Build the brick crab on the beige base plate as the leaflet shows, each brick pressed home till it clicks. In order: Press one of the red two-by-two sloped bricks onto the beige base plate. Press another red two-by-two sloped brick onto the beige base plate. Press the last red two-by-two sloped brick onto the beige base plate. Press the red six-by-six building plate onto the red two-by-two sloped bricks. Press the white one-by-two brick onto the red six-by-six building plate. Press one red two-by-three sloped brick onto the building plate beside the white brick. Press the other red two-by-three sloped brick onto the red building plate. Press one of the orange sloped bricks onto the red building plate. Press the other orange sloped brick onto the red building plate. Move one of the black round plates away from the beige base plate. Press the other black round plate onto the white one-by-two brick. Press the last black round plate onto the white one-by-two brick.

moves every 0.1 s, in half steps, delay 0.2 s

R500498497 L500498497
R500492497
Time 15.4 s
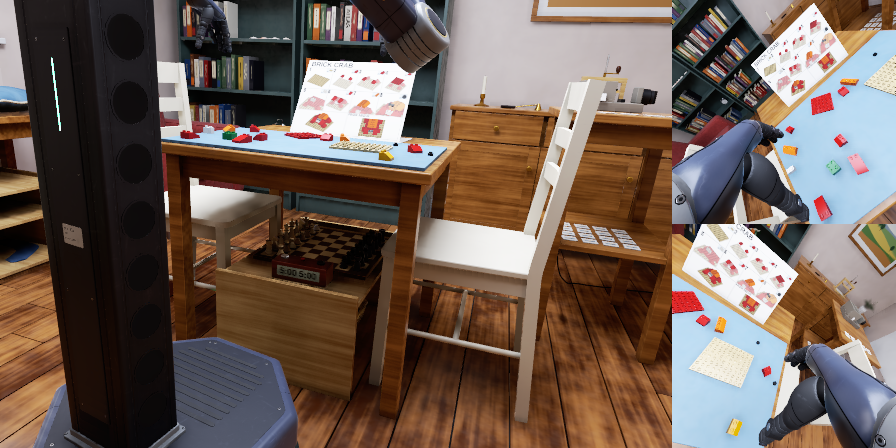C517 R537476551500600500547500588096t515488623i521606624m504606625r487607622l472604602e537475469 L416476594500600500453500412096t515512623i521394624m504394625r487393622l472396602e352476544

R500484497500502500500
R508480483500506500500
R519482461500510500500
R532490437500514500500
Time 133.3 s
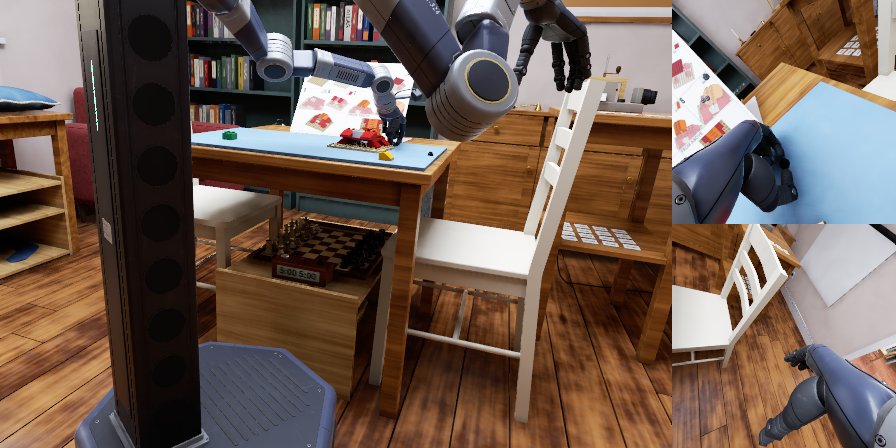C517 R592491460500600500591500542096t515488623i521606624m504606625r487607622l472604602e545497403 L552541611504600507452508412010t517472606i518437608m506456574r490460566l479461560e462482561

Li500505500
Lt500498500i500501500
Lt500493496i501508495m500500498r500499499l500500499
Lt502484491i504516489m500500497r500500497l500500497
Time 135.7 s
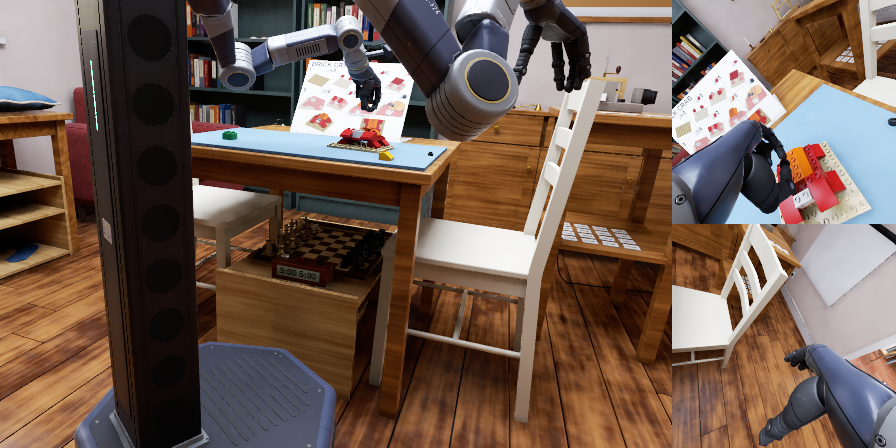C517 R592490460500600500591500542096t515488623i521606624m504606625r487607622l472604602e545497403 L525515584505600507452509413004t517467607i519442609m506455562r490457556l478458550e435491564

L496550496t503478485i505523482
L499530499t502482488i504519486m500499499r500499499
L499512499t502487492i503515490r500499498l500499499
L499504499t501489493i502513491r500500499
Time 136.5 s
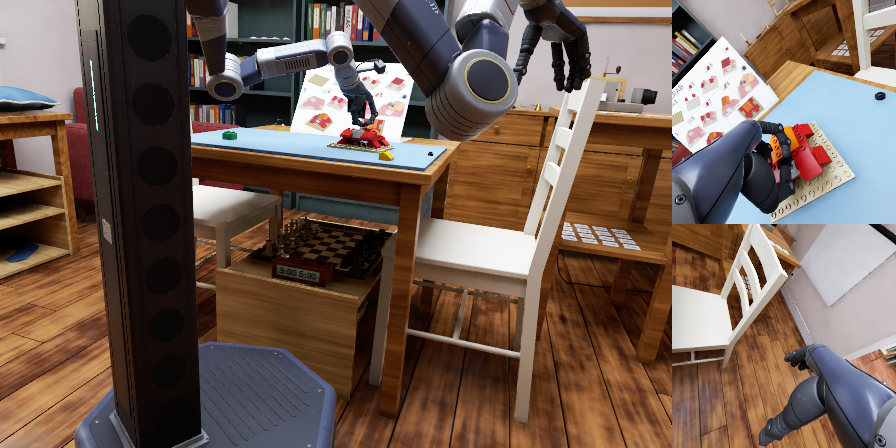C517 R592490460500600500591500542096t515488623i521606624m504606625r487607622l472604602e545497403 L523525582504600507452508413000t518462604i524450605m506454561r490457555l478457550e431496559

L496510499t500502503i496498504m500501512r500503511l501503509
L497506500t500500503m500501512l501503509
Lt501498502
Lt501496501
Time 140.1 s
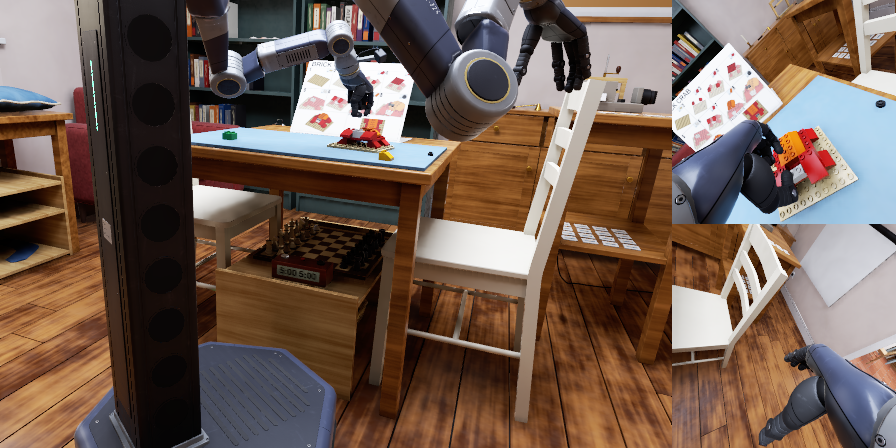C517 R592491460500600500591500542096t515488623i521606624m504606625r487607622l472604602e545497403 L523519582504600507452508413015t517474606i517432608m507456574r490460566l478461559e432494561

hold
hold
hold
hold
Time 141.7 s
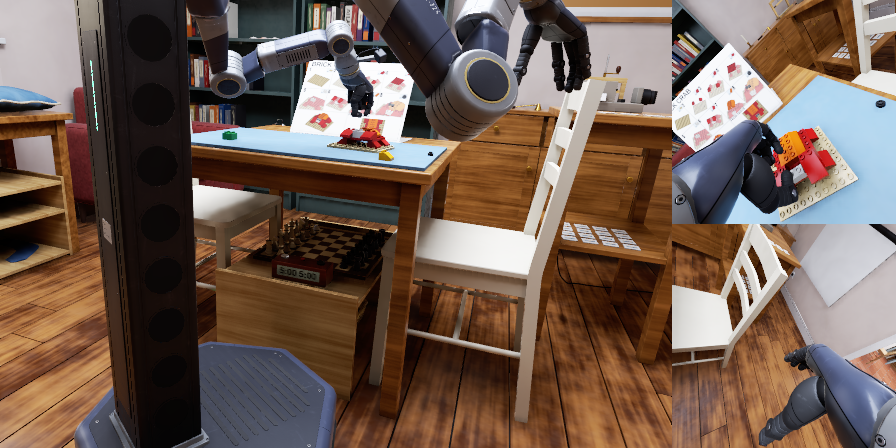C517 R592491460500600500591500542096t515488623i521606624m504606625r487607622l472604602e545497403 L523519582504600507452508413015t517474606i517432608m507456574r490460566l478461559e432494561

hold
hold
hold
L500488500500502500500t499505500i499495500
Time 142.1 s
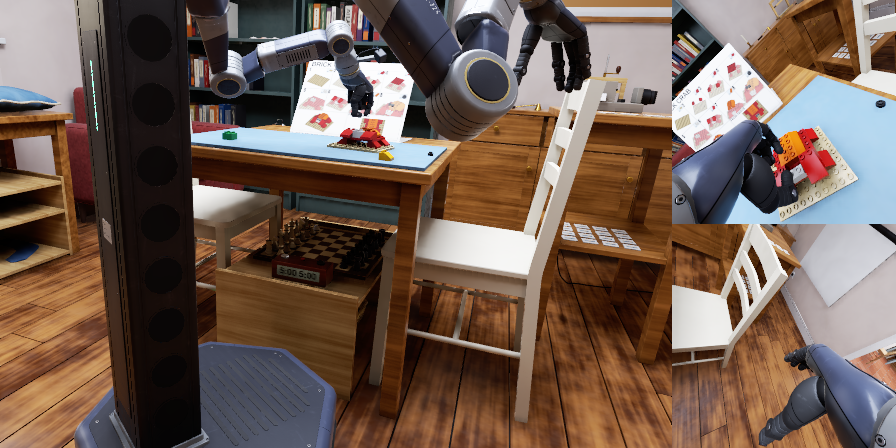C517 R592491460500600500591500542096t515488623i521606624m504606625r487607622l472604602e545497403 L523519582504600507452508413015t517474606i517432608m507456574r490460566l478461559e432494561

L507480498500504500500
L531486490500510500500t500504500
L559498483500516500500i500499500e542478513
L584510476500524500500e557476511
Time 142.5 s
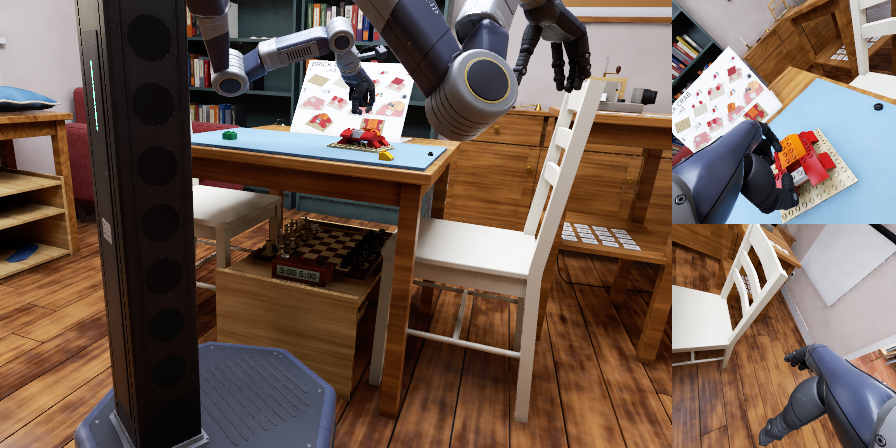C517 R592490460500600500591500542096t515488623i521606624m504606625r487607622l472604602e545497403 L526516581504600507448508415021t516478606i517428608m507456574r490460566l478461559e435492562

L599518471500528500500e567476504
L606522469500530500500e575476498
L610524467501530499500e577476492
L610526467500530497500e579476485
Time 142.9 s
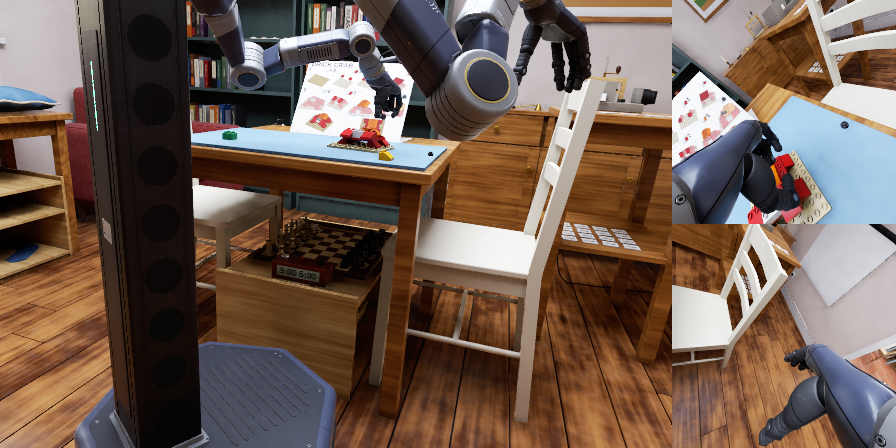C517 R592491460500600500591500542096t515488623i521606624m504606625r487607622l472604602e545497403 L547520576504600505432507427022t517478606i517428608m507456574r490460566l478461559e449487563

L602526471500528497500e575476479
L575536479500524497500e555486477
L547546486500520497500
L521540495500512497500
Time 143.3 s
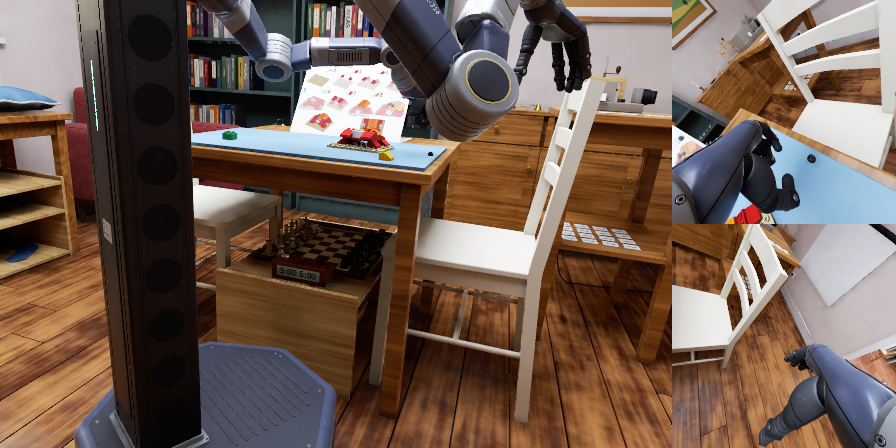C517 R592491460500600500591500542096t515488623i521606624m504606625r487607622l472604602e545497403 L567526570505600504420507440022t517478606i517428608m507456574r490460566l478461559e462483561

L504528498501506499500
L497514500
hold
hold
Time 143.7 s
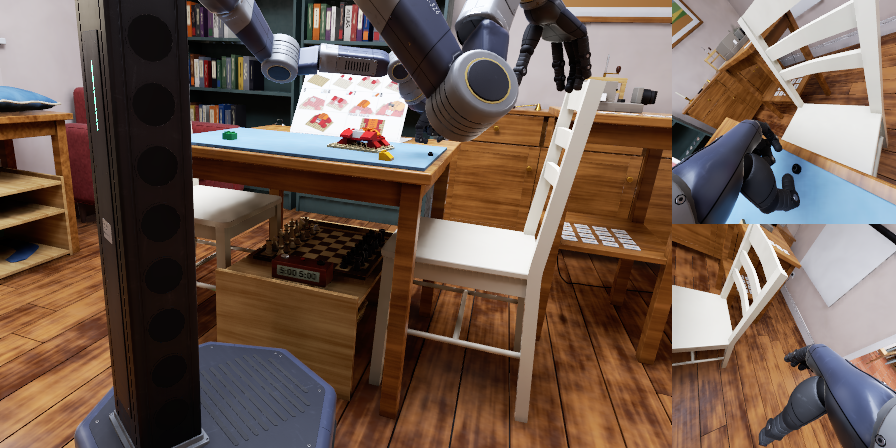C517 R592491460500600500591500542096t515488623i521606624m504606625r487607622l472604602e545497403 L571533569506600504416507447022t517478606i517428608m507456574r490460566l478461559e467483558

hold
L497514500t500495500i500505500
L497528497499502499500
L497530497i500505500
L497526500i501505500
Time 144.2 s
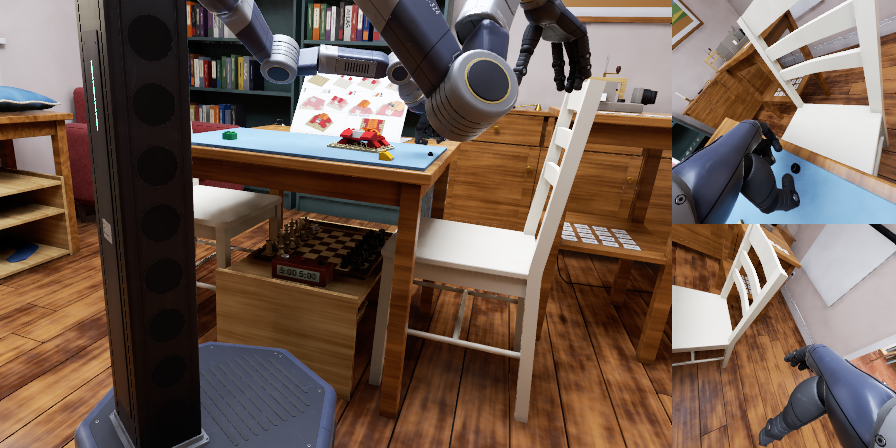C517 R592491459500600500591500542096t515488623i521606624m504606625r487607622l472604602e545497403 L571535569506600504416507447021t517478606i517428608m507456574r490460566l478461559e466484557

L499520499i501505500
L499512499t501499500i501505500
L499504501t501497500i501505500
Lt500496500i500505500
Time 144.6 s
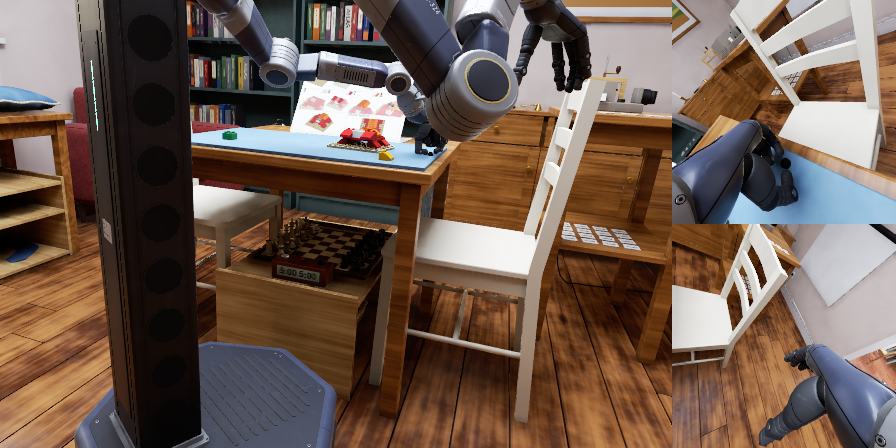C517 R592491460500600500591500542096t515488623i521606624m504606625r487607622l472604602e545497403 L571541569506600503415507448013t517473606i518435608m507456574r490460566l478461559e466486555

Lt500496500i500505500
Lt500496500i500505500
Li500505500
Lt500499500i500502499
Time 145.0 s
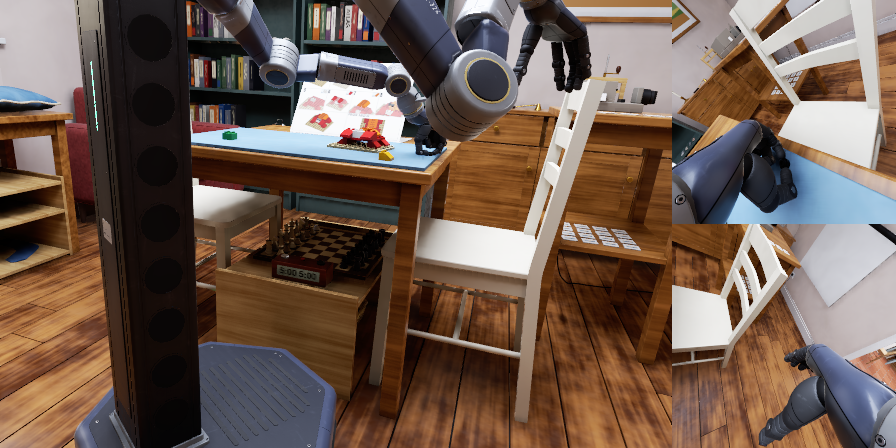C517 R592491459500600500591500542096t515488623i521606624m504606625r487607622l472604602e545497403 L571541569507600503415507448007t517470606i518441608m507456574r490460566l478461559e466486555

Lt501497498i501504497m500500497r500500498l501500498
Lt501495497i502506495r500500497
Li501506496m500500497l501499497
Lt500494497i501508496m500500497r500500497
Lm500500497r500500497l501499498
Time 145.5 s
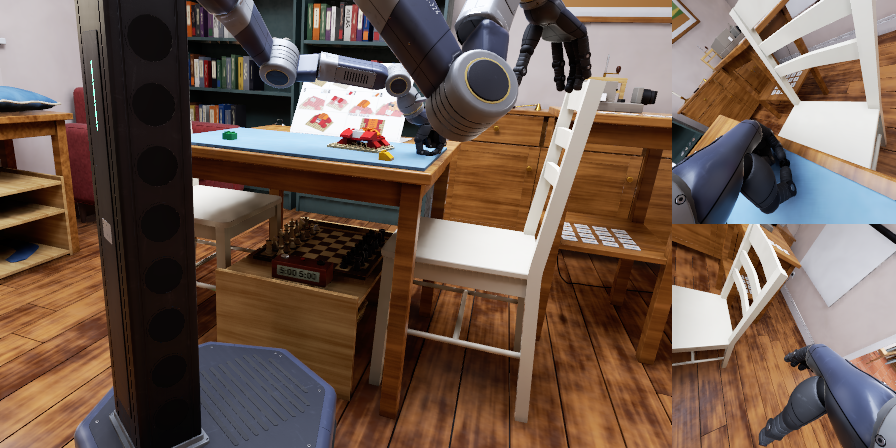C517 R592491459500600500591500542096t515488623i521606624m504606625r487607622l472604602e545497403 L571541569507600504415507448004t518468606i519442608m507456572r490460564l479461558e466486555

Lm500500497l500500498
Lm500500497r500500497l500500498
L497490500
L496478499501498499500t500495497m500500497r500499497l500499498
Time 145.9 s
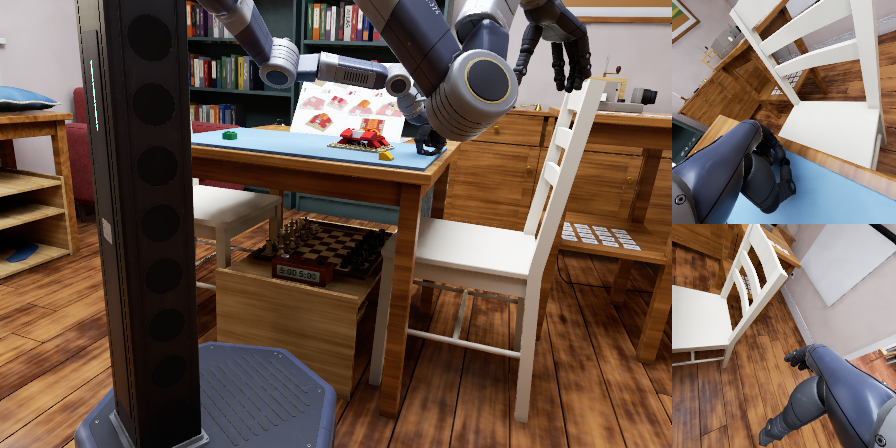C517 R592491459500600500591500542096t515488623i521606624m504606625r487607622l472604602e545497403 L571541569507600504415507448004t518467606i518441608m507456568r490460561l479460555e466486555

L493454502501492499500
L482438505500486500500m500500497r500499498l500499498e494482519
L450438514500482500500
L415448523500478500500
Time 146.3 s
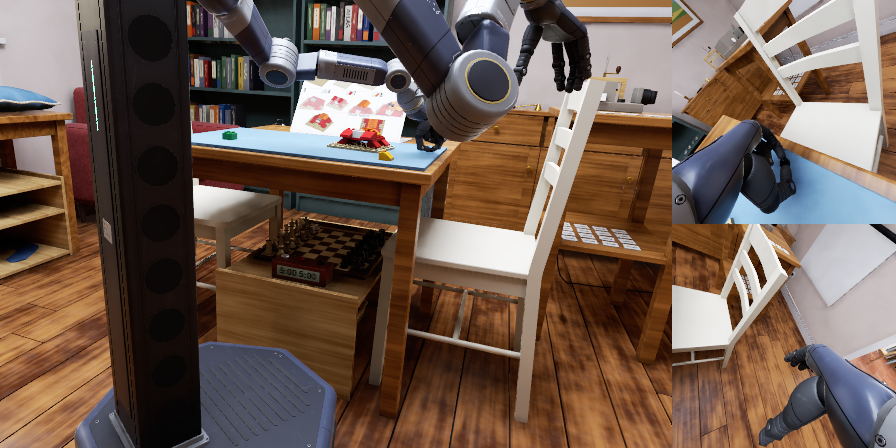C517 R592491460500600500591500542096t515488623i521606624m504606625r487607622l472604602e545497403 L571537569507600504417508445004t518467606i518442608m507456565r490459558l478459553e466486556

L395460529500474500500m500499499r500499499l500499499
L388468531499472501500e423520517
L387470533499474501500
L387472533499474501500
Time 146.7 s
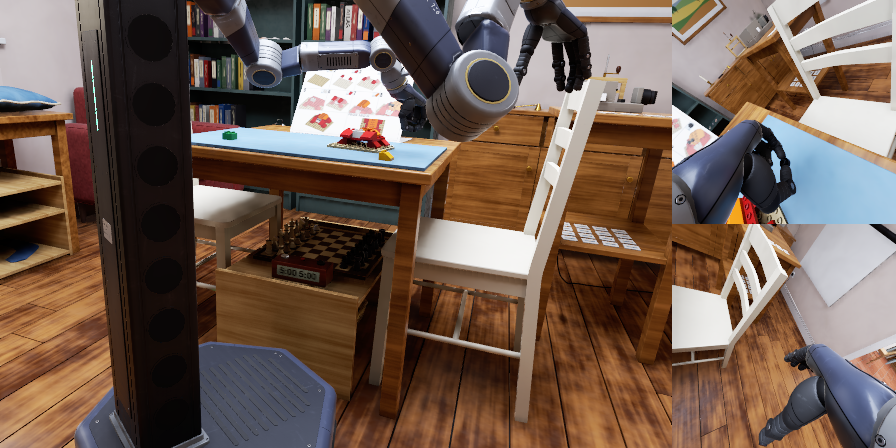C517 R592490460500600500591500542096t515488623i521606624m504606625r487607622l472604602e545497403 L552524574507600506429509431004t518467606i518442608m507456563r490458557l478458551e450488562

L388476531499474501500
L394482531500474503500e433518494
L420508522500478503500e447518487
L450536514499484501500e464522481
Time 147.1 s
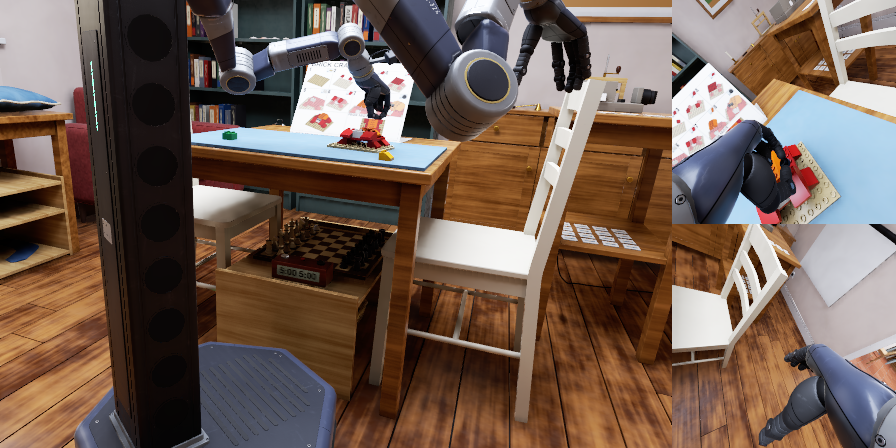C517 R592491460500600500591500542096t515488623i521606624m504606625r487607622l472604602e545497403 L531519580506600506441509419004t518467606i518442608m507455562r490458556l478458551e437493562

L476540505
L492528500
L499514499501500501500
hold
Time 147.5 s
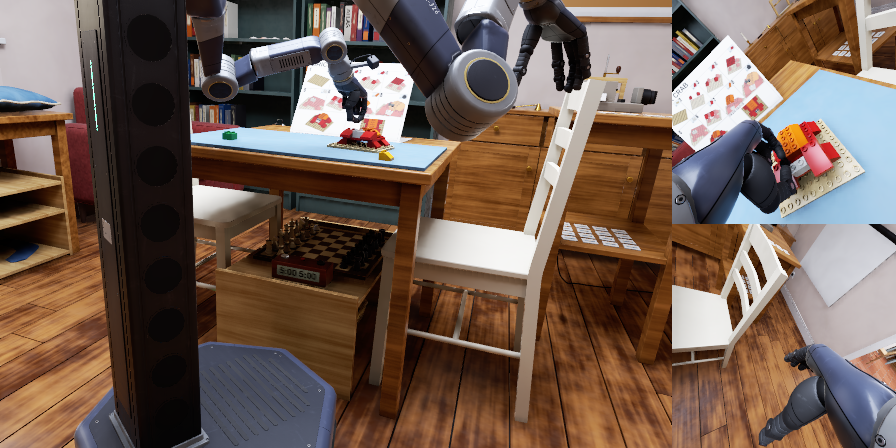C517 R592491460500600500591500542096t515488623i521606624m504606625r487607622l472604602e545497403 L519523584505600506452508413004t518467606i518442608m507455562r490458556l478458551e428497558

hold
hold
L499504501
L499510504
L497512503
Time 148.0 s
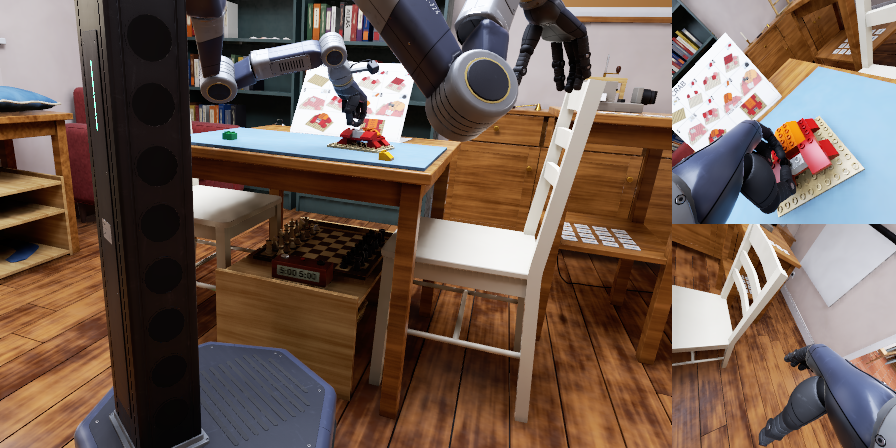C517 R592490460500600500591500542096t515488623i521606624m504606625r487607622l472604602e545497403 L519525584504600507451508413004t518467606i518442608m507455562r490458556l478458551e427498558

L497508500
L499504499
hold
hold
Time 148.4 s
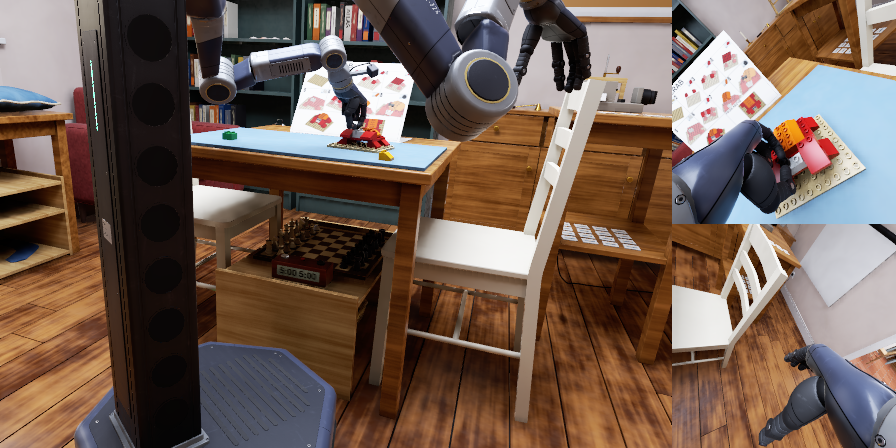C517 R592490460500600500591500542096t515488623i521606624m504606625r487607622l472604602e545497403 L519527584504600507452508413004t518467606i518441608m507455562r490458556l478458551e427498557

L500504497
L500504494
hold
hold
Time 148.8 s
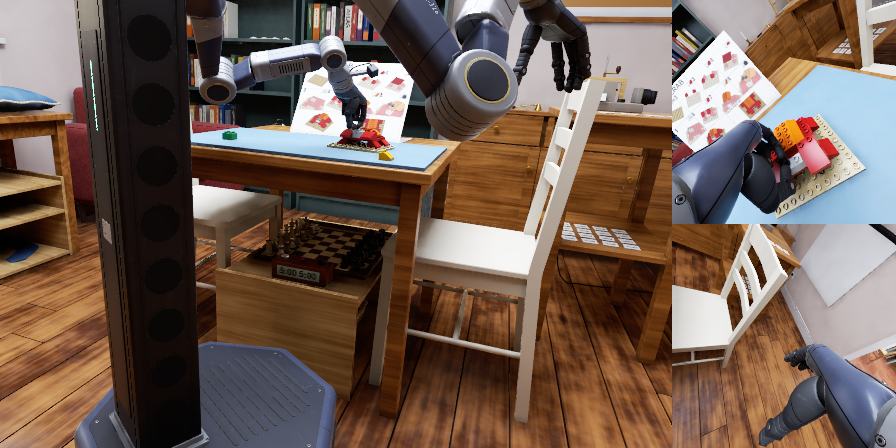C517 R592491460500600500591500542096t515488623i521606624m504606625r487607622l472604602e545497403 L519527584505600507452508413004t517467606i518441608m507455562r490458556l478458551e427498557

hold
L500502494
L500502492
L500502494
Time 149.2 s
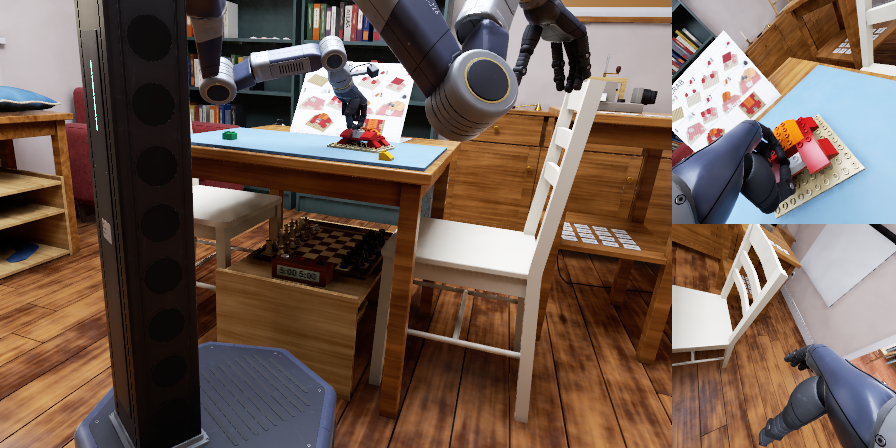C517 R592491460500600500591500542096t515488623i521606624m504606625r487607622l472604602e545497403 L519527584504600507452508413004t517467606i518441608m507455562r490458556l478458551e427498557

hold
hold
L499506499t500492496i503513493r500499500
L499510499t500490495i503514492
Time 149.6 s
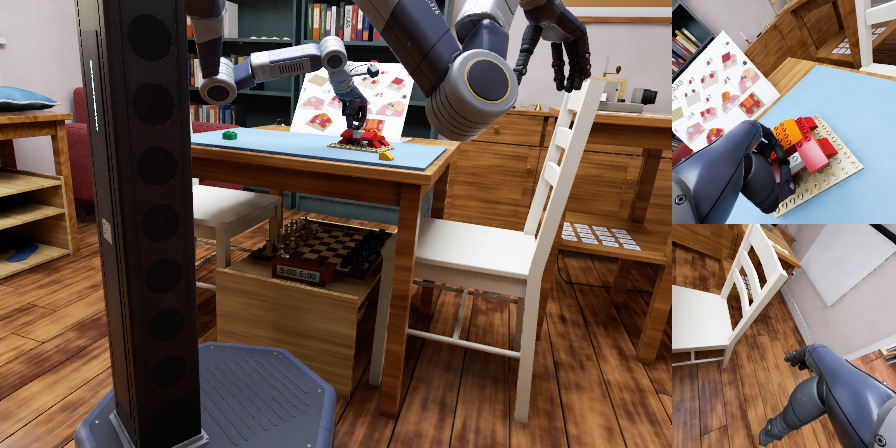C517 R592490460500600500591500542096t515488623i521606624m504606625r487607622l472604602e545497403 L519528583504600507452508413004t518467606i518441608m507455562r490458556l478458551e427499556

L500510497
L500510497r499500499
L497512500t502490495
L497514500
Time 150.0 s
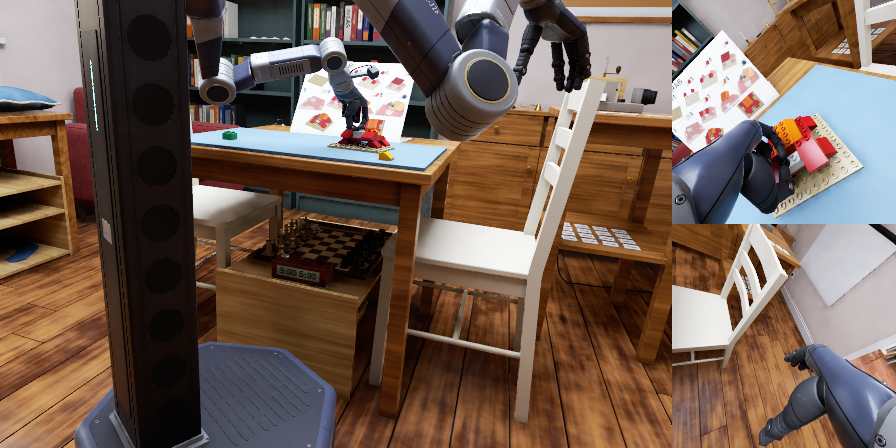C517 R592490459500600500591500542096t515488623i521606624m504606625r487607622l472604602e545497403 L520528583505600507451509413004t516467606i518441609m507455562r490457556l478458551e427499556

L497514500
hold
hold
L497506500t501495498i501508497
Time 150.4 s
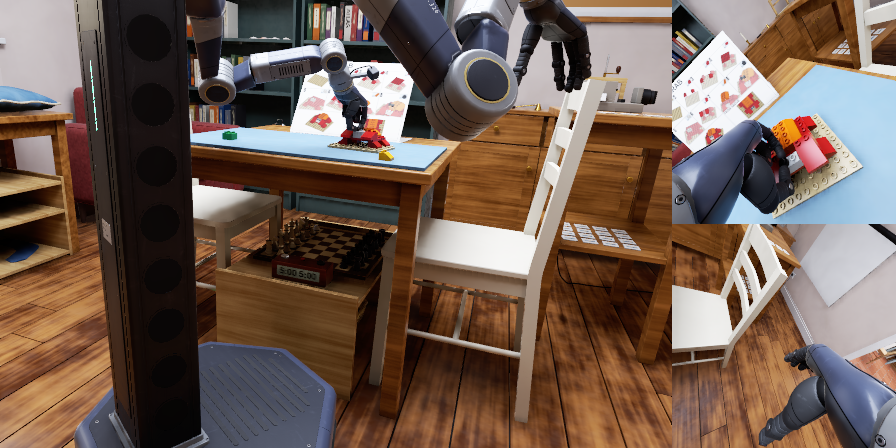C517 R592490459500600500591500542096t515488623i521606624m504606625r487607622l472604602e545497403 L520529583505600507451509413004t516467606i518441608m507455562r489457556l478458551e427499556

L496500499t499500500i500501500
L496498499t500502500i500499500
L497492500t500504501i500497500
L497476500t500504501i500496500
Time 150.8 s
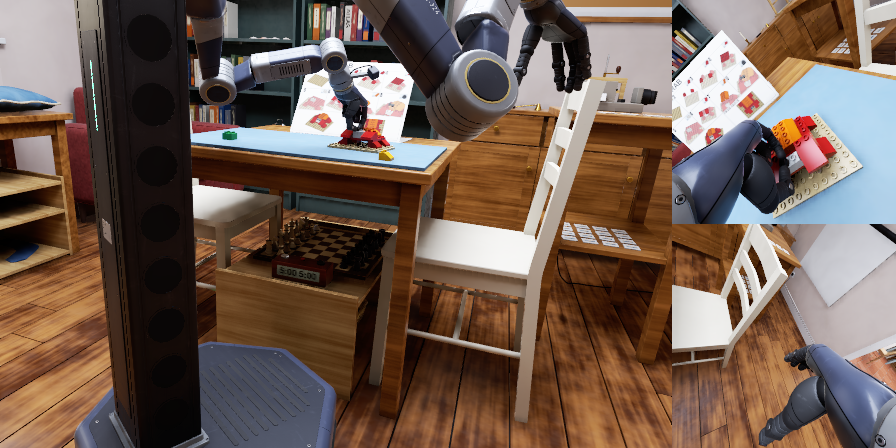C517 R592491460500600500591500542096t515488623i521606624m504606625r487607622l472604602e545497403 L520529583504600507451508413004t516467606i518441609m507455562r489457556l478458551e427499556

L499462499t500506500i499493499m500501503r500501502l500501501e508482518
L499462499t501502499m500501507r501503503l501502505
L493468499499500501500m500501509r500502506l500501503
L471466493497502500500i500499500r500501504l501502505
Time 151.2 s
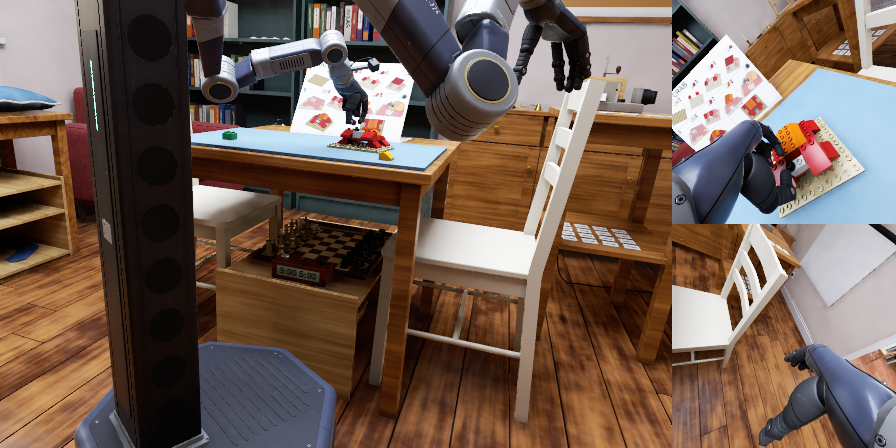C517 R592490460500600500591500542096t515488623i521606624m504606625r487607622l472604602e545497403 L519522583504600507452508413013t516473606i517434608m507456565r490459557l478459552e428496559

L444460487496504502500t501500500m499500505r500500503l501501504
L414460482494506503500r500500502e438504488
L394464477496508504500r500500502e421506477
L384466473496508504500m500500501r500500502l500500502e415508466
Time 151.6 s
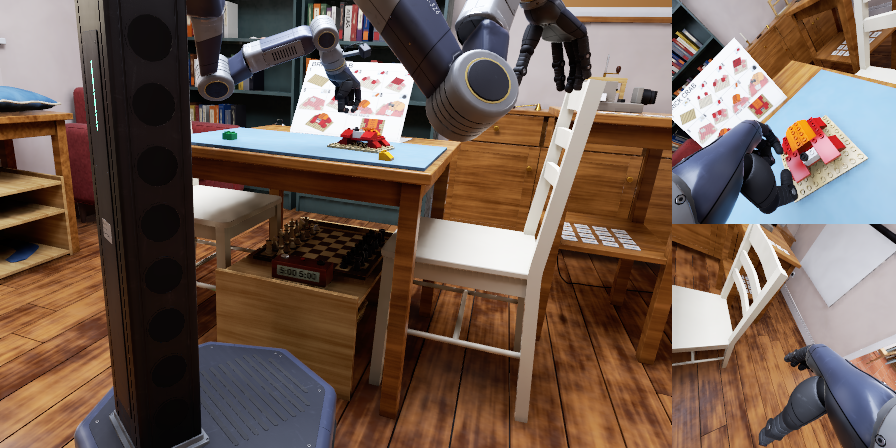C517 R592491460500600500591500542096t515488623i521606624m504606625r487607622l472604602e545497403 L508514581503600504449505414013t517473606i517433608m506457573r490460562l479461558e421497558

L387466473494508503500r500500502e419508462
L403470477494506503500r500500502e433504464
L420478481496506504500r500500502
L446484489496504504500
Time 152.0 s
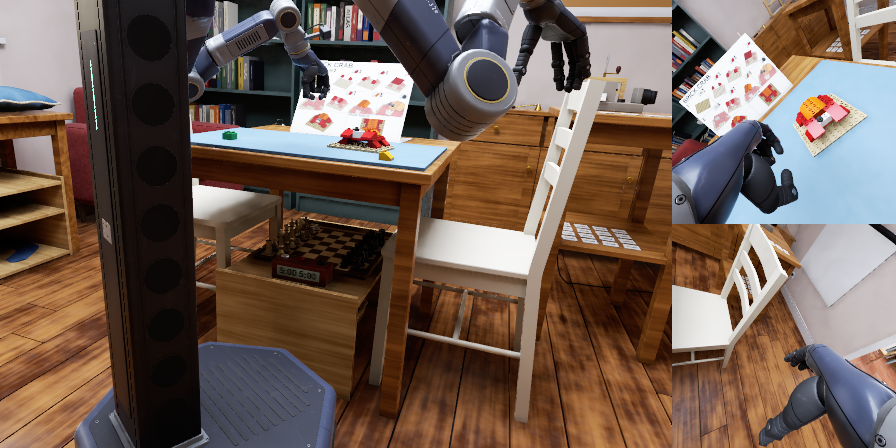C517 R592490460500600500591500542096t515488623i521606624m504606625r487607622l472604602e545497403 L487508576502600502445503417013t517473606i517433608m506457574r490460565l478461559e406498551

L467490492497502503500
L486496495
hold
L499500499
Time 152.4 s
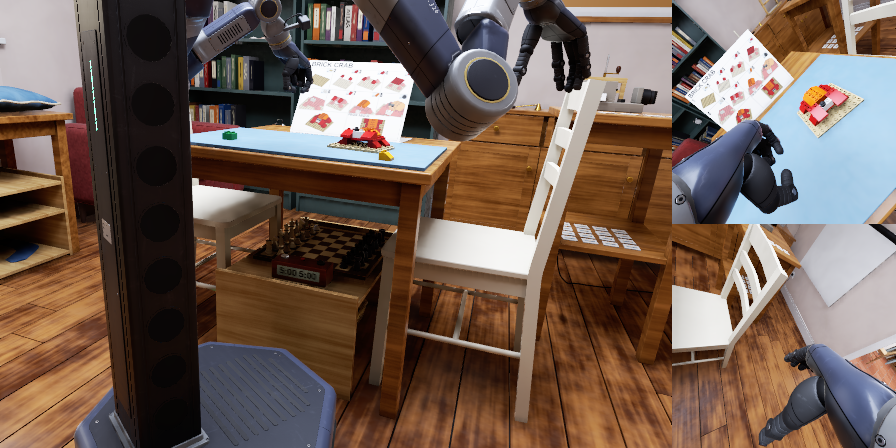C517 R592490460500600500591500542096t515488623i521606624m504606625r487607622l472604602e545497403 L477505573500600500443500418013t517473606i517433608m506457574r490460566l478461560e398499546

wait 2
B500502505
B500507513
B500512523
B499517532
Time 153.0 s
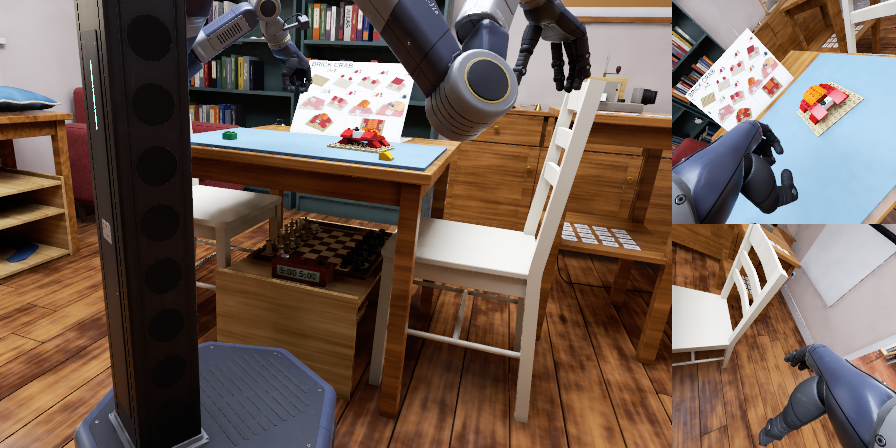C517 R592491460500600500591500542096t515488623i521606624m504606625r487607622l472604602e545497404 L476505573500600500443500418013t517473606i517433608m506457574r490460566l478461560e397499545

B499521541
B499525549
B499528556
B498531562
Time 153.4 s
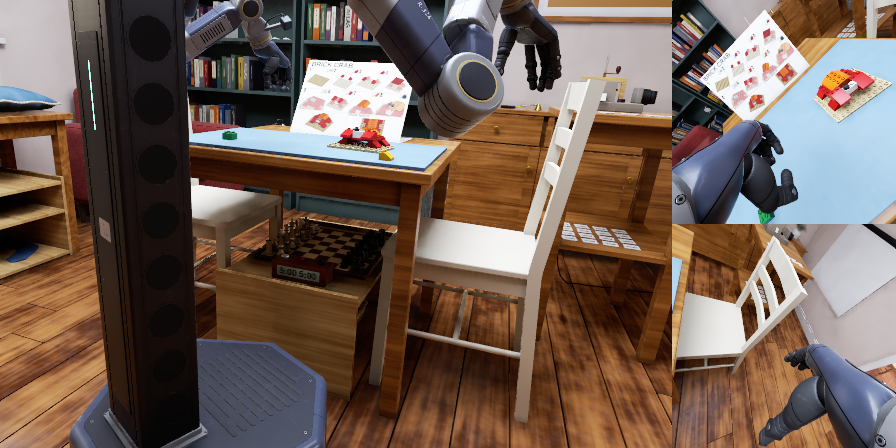C517 R584491483500600500585500552096t515488623i521606624m504606625r487607622l472604602e544497424 L457505582500600500453500412013t517473606i517433608m506457574r490460566l478461560e379499545

B498534568
B498537573
B497539577
B497540579
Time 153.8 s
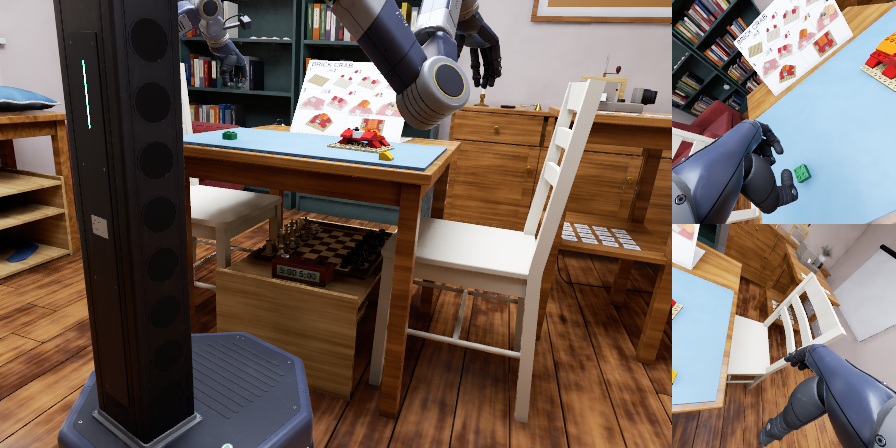C517 R569491514499600500576500566096t515488623i521606624m504606625r487607622l472604602e540497446 L427505590500600500468500405013t517473606i517433608m506457574r490460566l478461560e358499541

B497541580
B497541581
B497541580
B497539578
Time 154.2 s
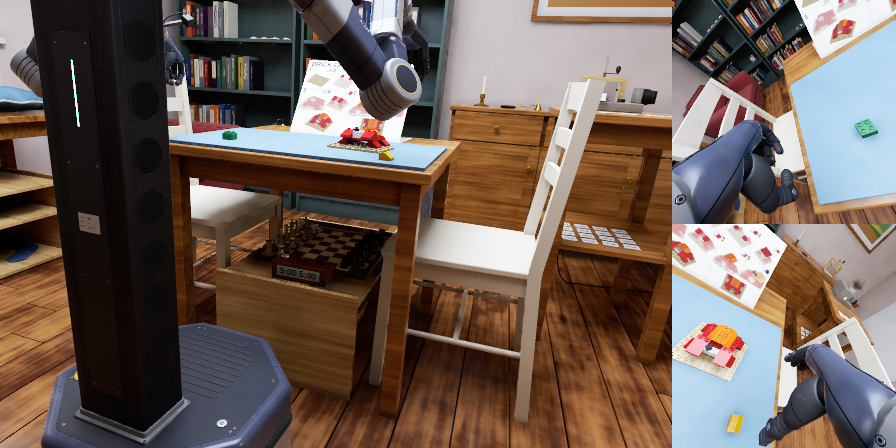C517 R533491557500600500555500583096t515488623i521606624m504606625r487607622l472604602e521497488 L376505593500600500495500400013t517473606i517433608m506457574r490460566l478461560e319499525

B497537574
B497535570
B498533565
B499530559
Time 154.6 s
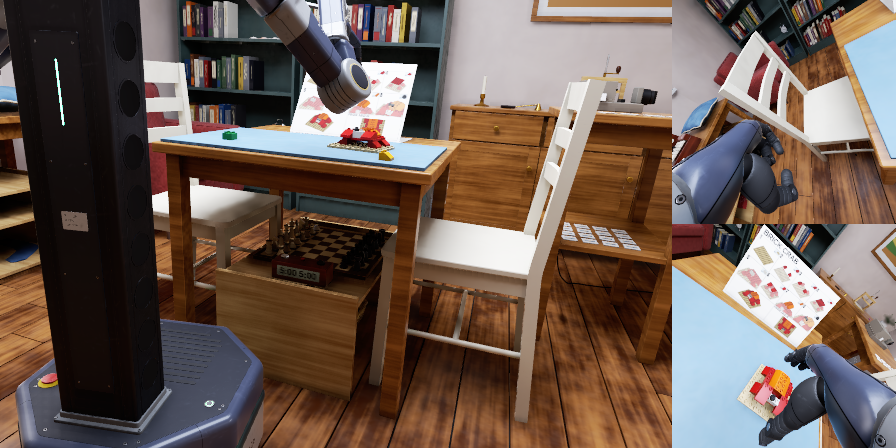C517 R499490583500600500537500593096t515488623i521606624m504606625r487607622l472604602e504497509 L337505586500600500515500401013t517473606i517433608m506457574r490460566l478461560e300499511

B499526552
B499522544
B499518536
B500514527
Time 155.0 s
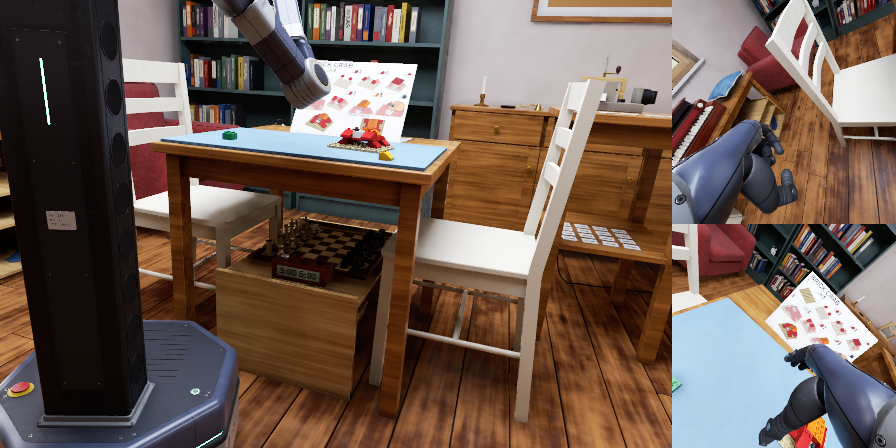C517 R461490601500600500518500598096t515488623i521606624m504606625r487607622l472604602e480497531 L303505571500600500535500406013t517473606i517433608m506457574r490460566l478461560e279499489

B500509517
B500504507
hold
hold
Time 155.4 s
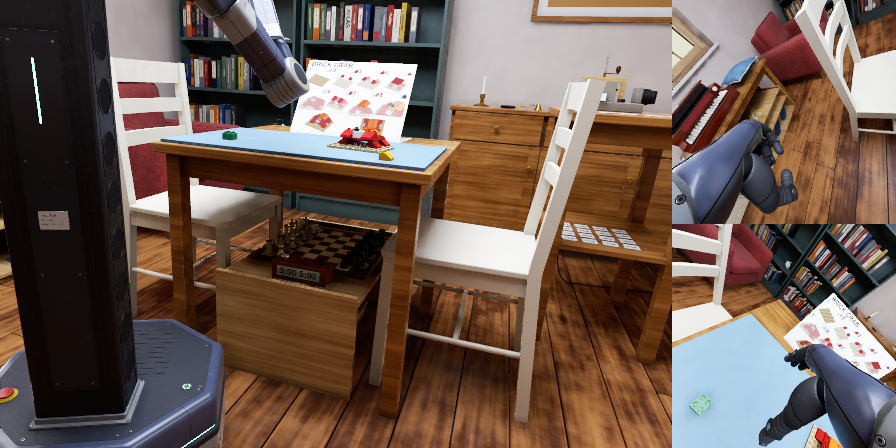C517 R447490605500600500511500599096t515488623i521606624m504606625r487607622l472604602e473497536 L291505564500600500541500409013t517473606i517433608m506457574r490460566l478461560e275499482

hold
hold
hold
B500501499
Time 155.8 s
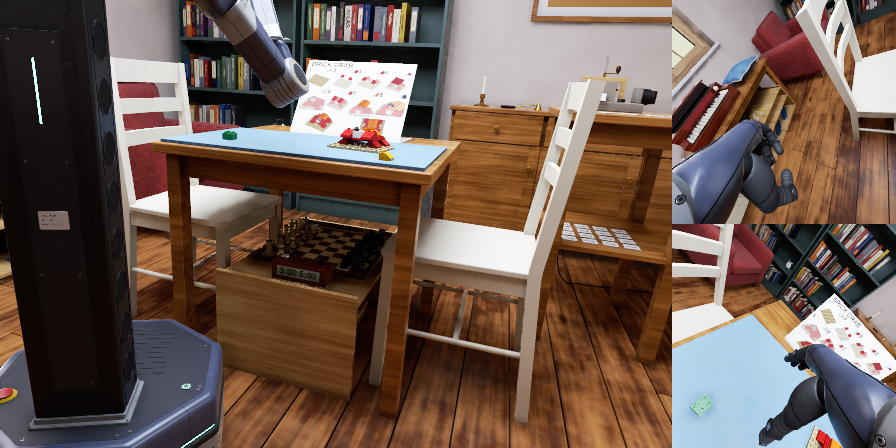C517 R448491605500600500511500599096t515488623i521606624m504606625r487607622l472604602e472497536 L291505564500600500541500409013t517473606i517433608m506457574r490460566l478461560e275499482

B499503495
B499507487
B498513479
B498518472
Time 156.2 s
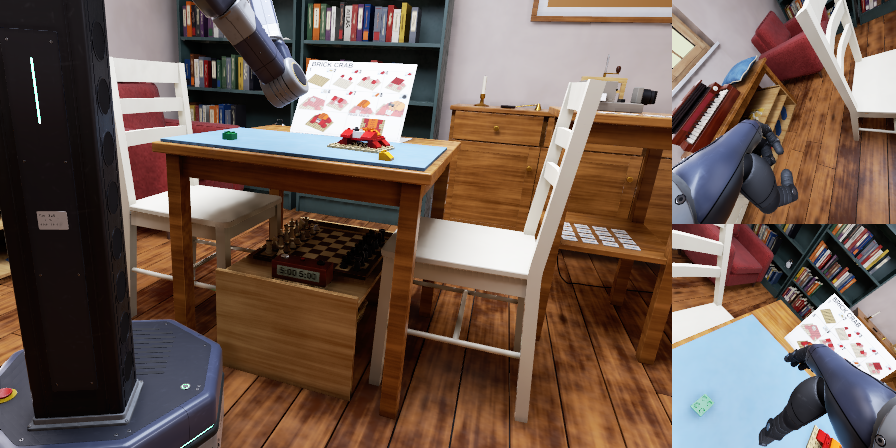C517 R448491605500600500511500599096t515488623i521606624m504606625r487607622l472604602e472497535 L291505565500600500541500409013t517473606i517433608m506457574r490460566l478461560e274499483

B497521465
B497525458
B497529451
B497533445
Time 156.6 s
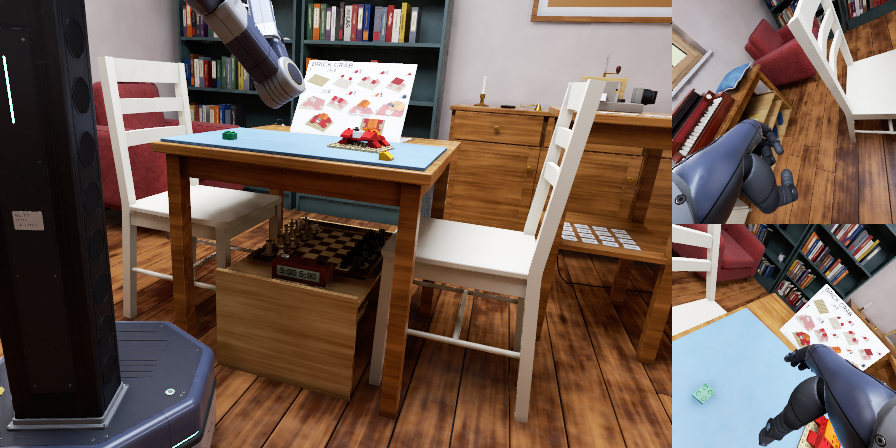C517 R451490597500600500519500598096t515488623i521606624m504606625r487607622l472604602e470497525 L292505570500600500533500406013t517473606i517433608m506457574r490460566l478461560e268499489

B496537440
B496540435
B496542430
B496544426
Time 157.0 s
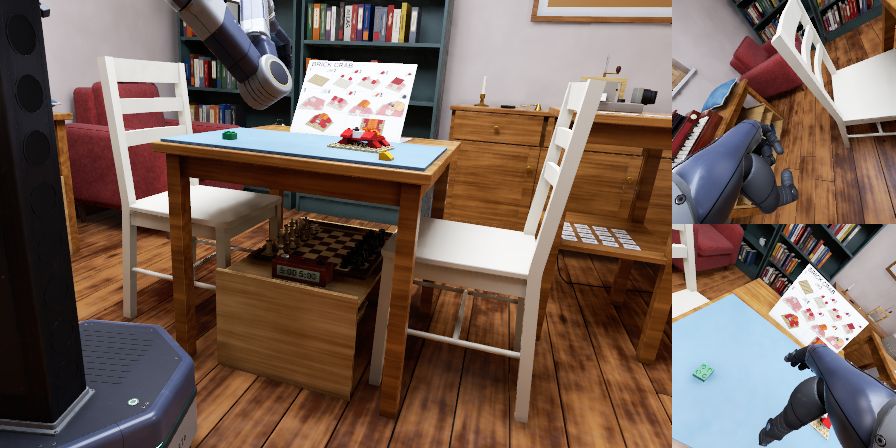C517 R456491580500600500535500594096t515488623i521606624m504606625r487607622l472604602e462497507 L295505580500600500517500401013t517473606i517433608m506457574r490460566l478461560e258499505

B496546423
B496548420
B496549418
B496550418
